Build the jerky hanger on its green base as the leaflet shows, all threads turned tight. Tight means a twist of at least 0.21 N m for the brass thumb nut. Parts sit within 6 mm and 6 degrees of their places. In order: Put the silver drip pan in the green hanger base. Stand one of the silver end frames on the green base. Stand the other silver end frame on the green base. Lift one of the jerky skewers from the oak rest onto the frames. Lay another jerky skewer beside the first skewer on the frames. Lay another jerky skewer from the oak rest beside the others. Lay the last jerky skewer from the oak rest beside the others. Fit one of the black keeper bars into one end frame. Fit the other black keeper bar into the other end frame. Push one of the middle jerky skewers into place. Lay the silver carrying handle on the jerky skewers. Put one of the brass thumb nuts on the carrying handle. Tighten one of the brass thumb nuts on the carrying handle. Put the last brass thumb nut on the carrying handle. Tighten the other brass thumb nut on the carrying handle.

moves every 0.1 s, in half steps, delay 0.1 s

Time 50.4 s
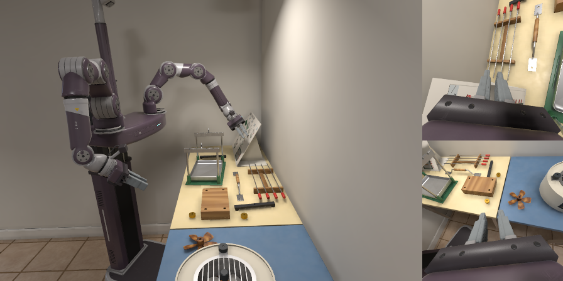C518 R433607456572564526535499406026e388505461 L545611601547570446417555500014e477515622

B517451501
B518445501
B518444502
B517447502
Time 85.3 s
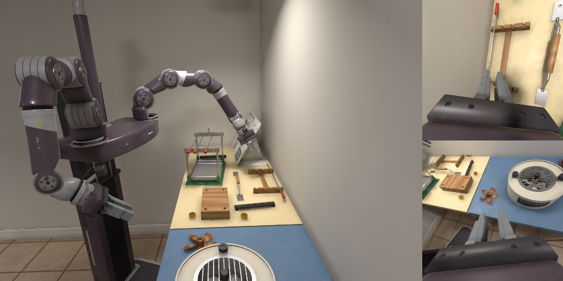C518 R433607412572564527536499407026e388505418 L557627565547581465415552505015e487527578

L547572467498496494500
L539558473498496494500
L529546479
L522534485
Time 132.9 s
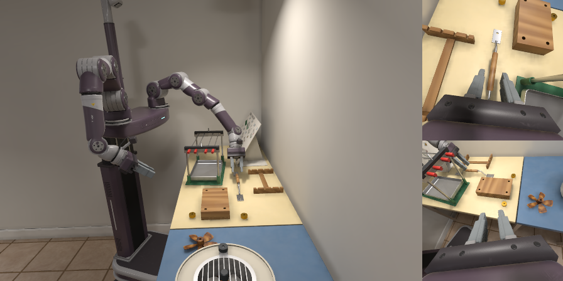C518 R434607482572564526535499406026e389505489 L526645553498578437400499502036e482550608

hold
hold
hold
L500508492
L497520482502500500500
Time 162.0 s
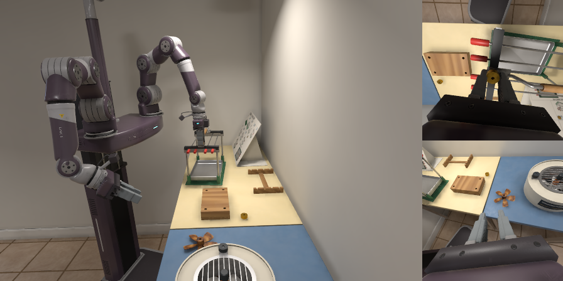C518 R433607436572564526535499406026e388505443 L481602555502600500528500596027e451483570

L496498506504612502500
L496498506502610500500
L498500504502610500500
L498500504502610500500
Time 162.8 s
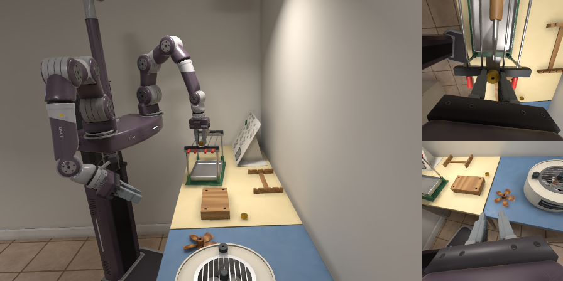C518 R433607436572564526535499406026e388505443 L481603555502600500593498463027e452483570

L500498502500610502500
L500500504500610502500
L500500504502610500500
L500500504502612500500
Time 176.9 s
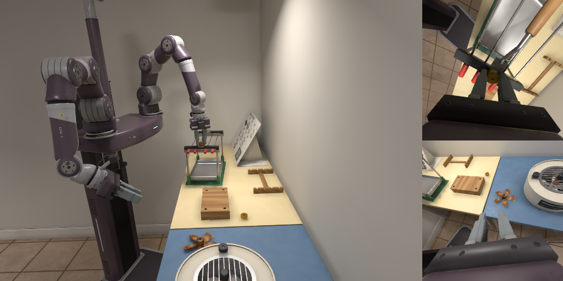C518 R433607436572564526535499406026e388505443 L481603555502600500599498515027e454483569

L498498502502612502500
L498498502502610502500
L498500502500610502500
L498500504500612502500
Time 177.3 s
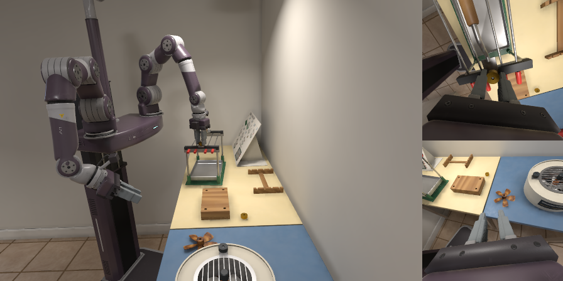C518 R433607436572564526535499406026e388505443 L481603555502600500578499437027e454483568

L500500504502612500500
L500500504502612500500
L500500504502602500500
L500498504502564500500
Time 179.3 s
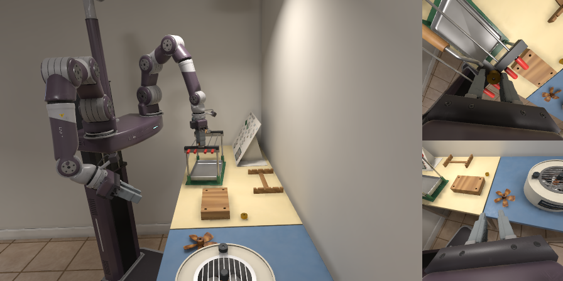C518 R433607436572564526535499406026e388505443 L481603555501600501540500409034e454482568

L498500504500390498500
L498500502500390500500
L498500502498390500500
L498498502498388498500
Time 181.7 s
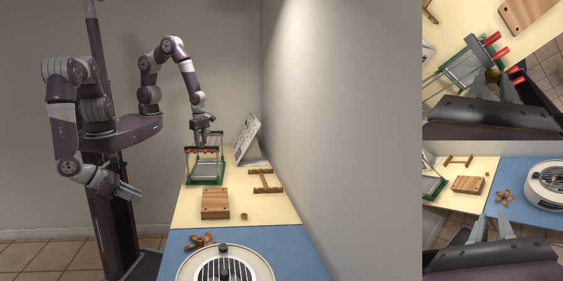C518 R433607436572564526535499406026e388505443 L481603555501600501429501430034e453483569

hold
L500500504500500500466
hold
L500500502
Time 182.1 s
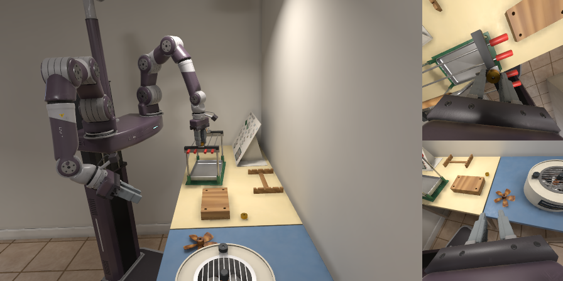C518 R433607436572564526535499406026e388505443 L481603555500600500437500423026e453483569

hold
L500500502500508498500
L500500502500542500500
L500500504502578500500
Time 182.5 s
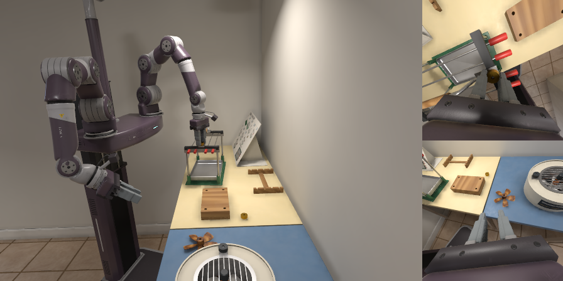C518 R433607436572564526535499406026e388505443 L481603555501600500435501424026e453483569

L500500504502596500500
L498500504500600500500
L498500504500598500500
L498500502500598502500
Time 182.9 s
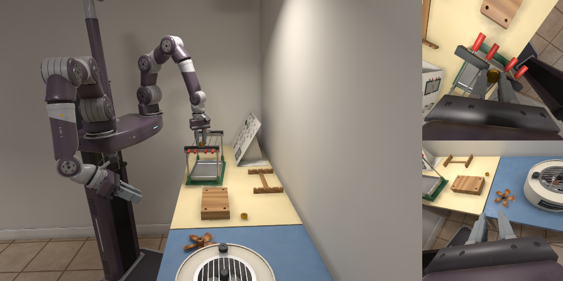C518 R433607436572564526535499406026e388505443 L481603555501600501402501479026e453483569

L498500502502600502500
L496500504502598502500
L496500504502598502500
L496500504502600502500
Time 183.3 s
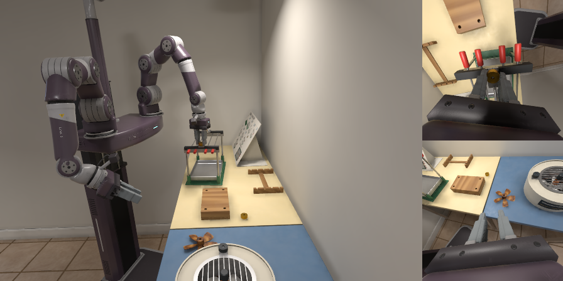C518 R433607436572564526535499406026e388505443 L481603555502600501414501551026e453483569

L496500504502598502500
L494500504502598502500
L494500504502600502500
L494500506502600502500
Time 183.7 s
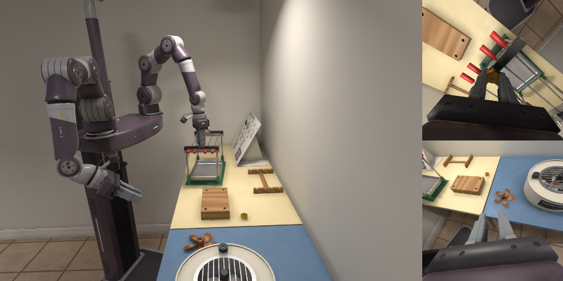C518 R433607436572564526535499406026e388505443 L481603555502600500471500596026e453483569

L494500506504600502500
L494500506504596502500
L496500506504584502500
L496500508502568502500
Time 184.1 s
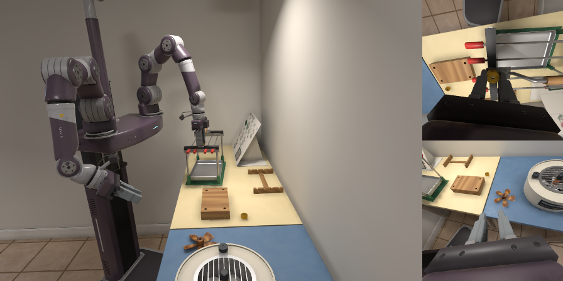C518 R433607436572564526535500406026e388505443 L481603555502600500542499591026e453482569

L496500508502560502500
L496500508502560502500
L498500508502560500500
L500500506502558500500
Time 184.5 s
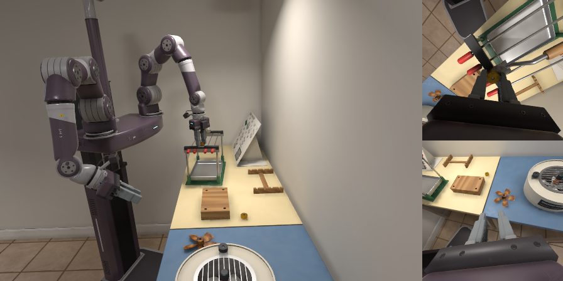C518 R433607436572564526535499406026e388505443 L481603555501600500579499561027e454482569

L500500504502558500500
L500500502502554500500
L500500502500536500500
hold
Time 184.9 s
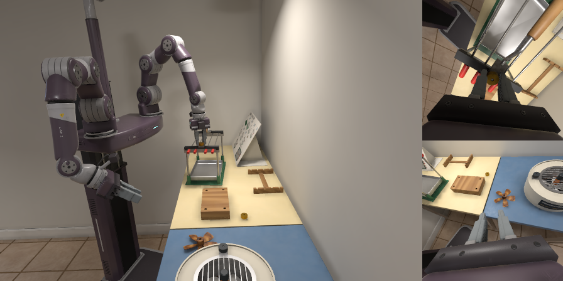C518 R433607436572564527535499406026e388505443 L481603555501600501597499524027e454483568

hold
hold
hold
L498500502500524498500
L498500502500544498500
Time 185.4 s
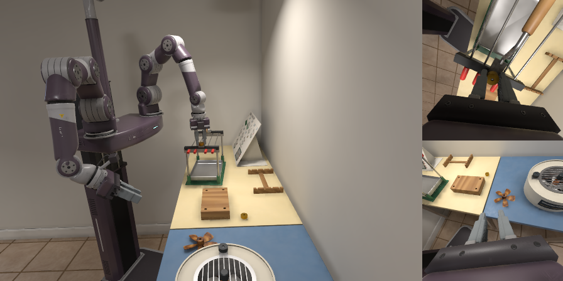C518 R433607436572564526535499406026e388505443 L481603555501600500598499518026e454483569

L498500502500534500500
L498500502500514500500
hold
hold
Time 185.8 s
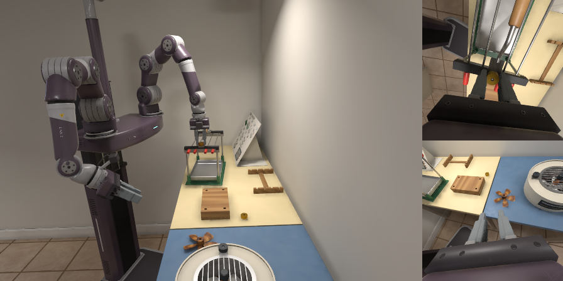C518 R433607436572564526535499406026e388505443 L481603555502600500600498497027e454483569

hold
L498498504500516500500
L498498504502530500500
L498498502502536500500
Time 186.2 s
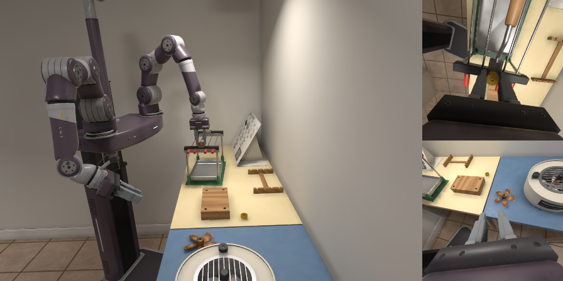C518 R433607436572564526535499406026e388505443 L481603555501600500599499489027e454482569

L498500502500534500500
L496500502500522500500
hold
hold
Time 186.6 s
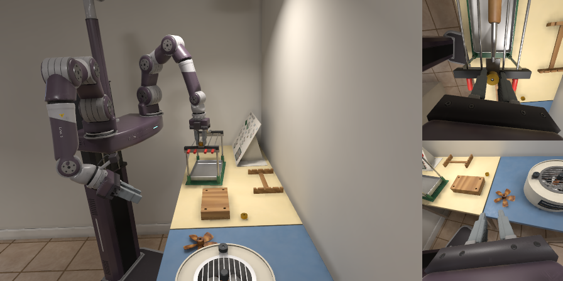C518 R433607436572564526535499406026e388505443 L481603555502600501596499471026e454482568

hold
hold
L496500502500524500500
L496500502500544500500
L496498502500534500500
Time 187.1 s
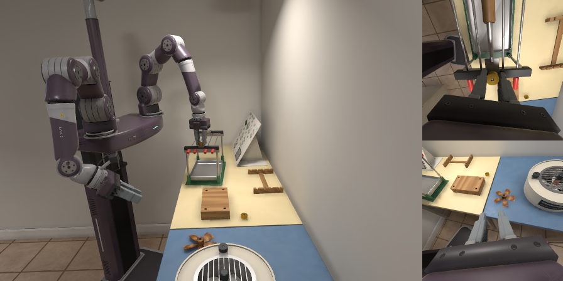C518 R433607436572564526535499406026e388505443 L481603555502600501592499460027e454482568

L496498504500514502500
hold
hold
hold
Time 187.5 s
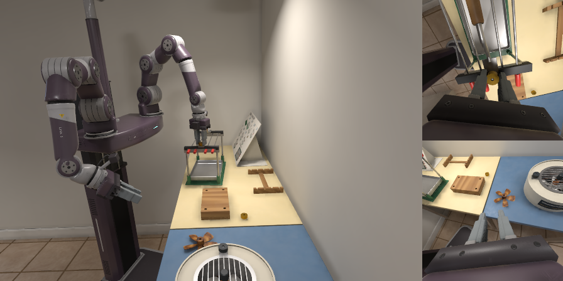C518 R433607436572564526535499406026e388505443 L481603555502600500587499451027e454482568

L496498504500502500513
hold
hold
hold
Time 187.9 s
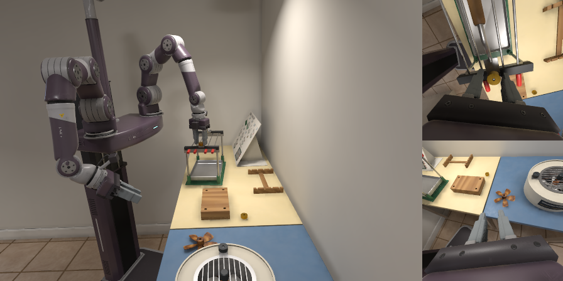C518 R433607436572564526535499406026e388505443 L480603555502600500587499450040e454482568

L500490502
L500470502
L504454500500490500508
L512446494500472500500
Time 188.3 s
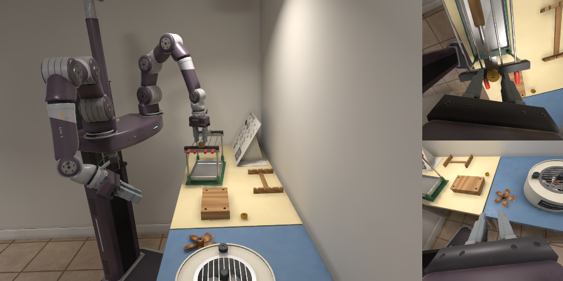C518 R433607436572564527535499406026e388505443 L481599555502600500587499451040e452480569

L525458485500456500500
L541482478498448500500
L547506474498444500500
L545516476500442500500
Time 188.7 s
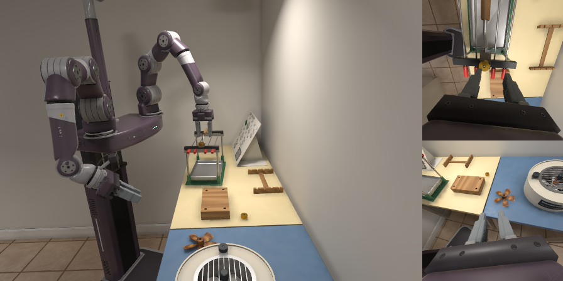C518 R433607436572564526535499406026e388505443 L487592551501600500598499482048e450478570

L539520479500442500500
L535522481498442498500
L531520481498444498500
L529520483500444498500
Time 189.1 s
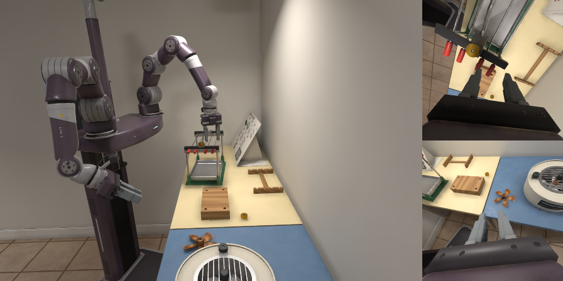C518 R433607436572564526535499406026e388505443 L496597546501600501597499526048e458483566

L529522485500442498500
L529522485498442498500
L527520485498444498500
L525520485498444498500
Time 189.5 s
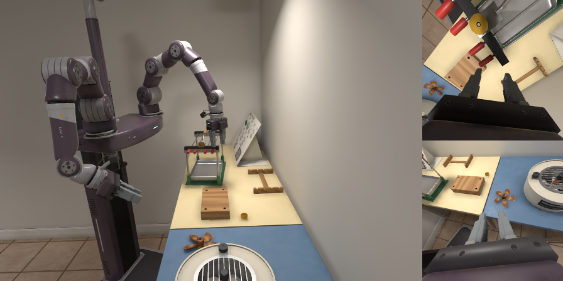C518 R433607436572564526535499406026e388505443 L503602542501600501577499564048e463489562

L524522487498442498500
L524522487500442500500
L525520485500442500500
L525520485498444498500
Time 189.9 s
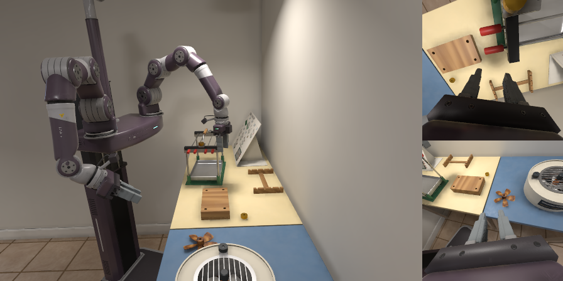C518 R433607436572564526535499406026e388505443 L508607538500600502542498591048e468496560

L524522487498444498500
L522522487500442498500
L522520487500442498500
L524520487498444498500
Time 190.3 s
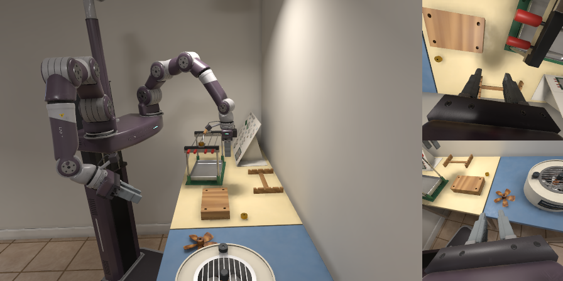C518 R433607436572564526535499406026e388505443 L514612535500600502500498600048e472502557

L524522487498444498500
L524522487498444498500
L521522485500442498500
L521524485500442498500
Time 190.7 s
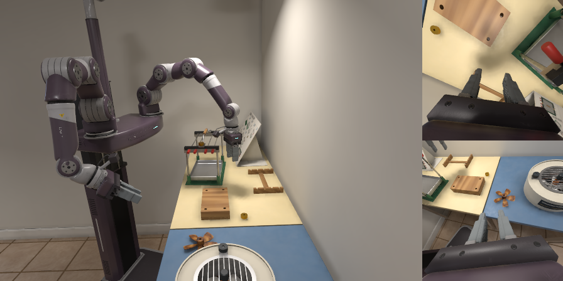C518 R433607436572564526535499406026e388505443 L519617531500600501458499591048e476509555

L521524485498444498500
L520524487498444498500
L522526487500442498500
L521526485500442498500
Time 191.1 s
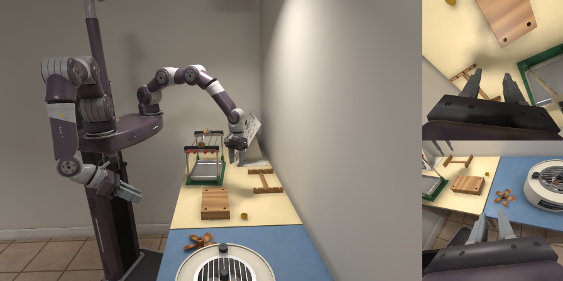C518 R433607436572564526535499406026e388505443 L524622528500600501424499565048e479517553

L519528485498442500500
L519530485498444498500
L519534485500444498500
L517534485500442498500
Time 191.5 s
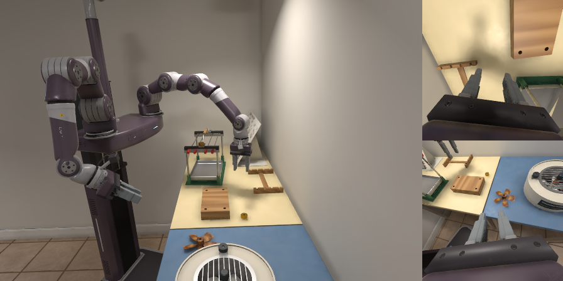C518 R433607436572564526535499406026e388505443 L528629524500600501404499527048e481527551

L513538485498442498500
L511542486498444498500
L504546490498444498500
L494550494500446498500
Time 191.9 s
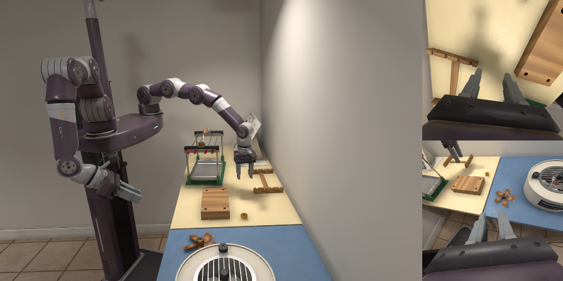C518 R433607436572564526535499406026e388505443 L531638521499600501401499484048e483539549

L486546499500450498500
L476540503498456500500
L474530507498466500500
L476520509500476498500
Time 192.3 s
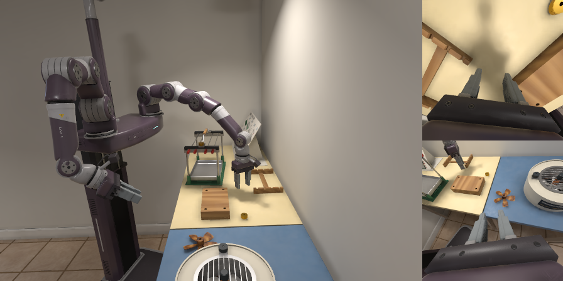C518 R433607436572564526535499406026e388505443 L528648520499600500413499450048e482547548

L480514507500486498500
L490504504500494500500
hold
L500498502
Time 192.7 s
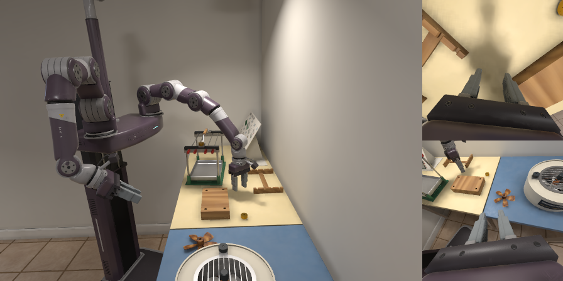C518 R433607436572564526535499406026e388505443 L525650521500600500418500442048e481546548

hold
hold
B501497500
B505487500
